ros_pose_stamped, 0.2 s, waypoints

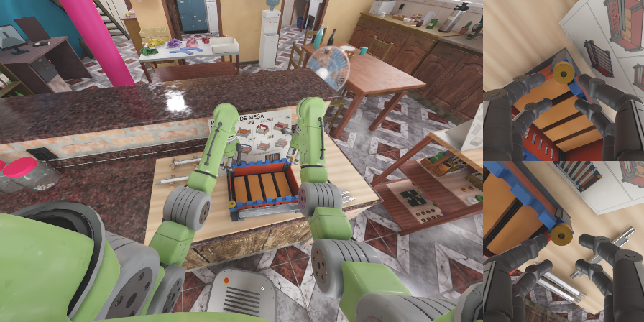R 631 -149 1088, -2 -4 -100, 91 -40 0, 37, tips 18 -26 147, 18 27 147, -18 23 147, -18 -23 147. L 545 133 1090, -1 -4 -100, 96 -29 0, 40, tips 18 25 147, 18 -31 147, -18 -23 147, -18 23 147. Base. Camera 112 14 1665, 62 11 -78, 17 -99 0
right_pose: {position: {x: 0.6314, y: -0.1493, z: 1.0882}, orientation: {x: 0.837, y: 0.546, z: -0.020, w: 0.013}}
right_gripper: {position: 0.0372}
right_thumb: {thumb_x: 0.0185, thumb_y: -0.0264, thumb_z: 0.1470}
right_index: {index_x: 0.0184, index_y: 0.0268, index_z: 0.1472}
right_middle: {middle_x: -0.0184, middle_y: 0.0234, middle_z: 0.1468}
right_ring: {ring_x: -0.0184, ring_y: -0.0233, ring_z: 0.1468}
left_pose: {position: {x: 0.5450, y: 0.1329, z: 1.0895}, orientation: {x: 0.802, y: 0.597, z: -0.018, w: 0.013}}
left_gripper: {position: 0.0402}
left_thumb: {thumb_x: 0.0184, thumb_y: 0.0255, thumb_z: 0.1469}
left_index: {index_x: 0.0184, index_y: -0.0308, index_z: 0.1469}
left_middle: {middle_x: -0.0184, middle_y: -0.0230, middle_z: 0.1465}
left_ring: {ring_x: -0.0184, ring_y: 0.0234, ring_z: 0.1467}
base: {forward: 0.0000, left: 0.0000, turn_left: 0.000}

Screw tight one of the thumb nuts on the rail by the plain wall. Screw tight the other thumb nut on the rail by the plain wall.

right_pose: {position: {x: 0.6341, y: -0.1506, z: 1.0883}, orientation: {x: 0.786, y: 0.618, z: -0.018, w: 0.012}}
right_gripper: {position: 0.0320}
right_thumb: {thumb_x: 0.0184, thumb_y: -0.0242, thumb_z: 0.1468}
right_index: {index_x: 0.0184, index_y: 0.0241, index_z: 0.1467}
right_middle: {middle_x: -0.0184, middle_y: 0.0237, middle_z: 0.1467}
right_ring: {ring_x: -0.0184, ring_y: -0.0236, ring_z: 0.1468}
left_pose: {position: {x: 0.5543, y: 0.1323, z: 1.0895}, orientation: {x: 0.619, y: 0.785, z: -0.013, w: 0.018}}
left_gripper: {position: 0.0324}
left_thumb: {thumb_x: 0.0184, thumb_y: 0.0247, thumb_z: 0.1469}
left_index: {index_x: 0.0184, index_y: -0.0241, index_z: 0.1463}
left_middle: {middle_x: -0.0184, middle_y: -0.0233, middle_z: 0.1465}
left_ring: {ring_x: -0.0184, ring_y: 0.0239, ring_z: 0.1467}
base: {forward: -0.0002, left: 0.0000, turn_left: 0.000}
